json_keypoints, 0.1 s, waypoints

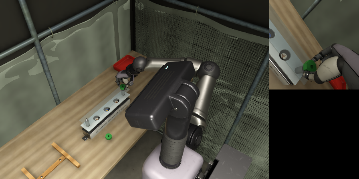R 495 -286 132, -1 0 -100, 99 13 -1, 14, tips 12 21 105, 12 58 106, 5 37 54, -8 35 49. Base. Camera -95 355 977, 44 -55 -71, -79 -62 -1
{"arm": {"points": [495.6, -286.0, 251.6, 477.9, -288.3, 131.7, 511.7, -284.0, 131.5], "thumb": [11.9, 20.7, 104.5], "index": [12.1, 57.5, 105.8], "middle": [5.5, 37.1, 53.8], "ring": [-8.4, 34.7, 48.6]}, "base": [0.0, 0.0, 0.000]}

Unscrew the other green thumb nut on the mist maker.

{"arm": {"points": [493.1, -289.1, 251.7, 484.3, -293.7, 131.7, 502.0, -283.8, 131.7], "thumb": [13.6, 37.9, 99.6], "index": [16.1, 36.7, 98.8], "middle": [5.5, 38.1, 53.0], "ring": [-8.4, 35.5, 46.8]}, "base": [-0.2, 0.0, 0.000]}
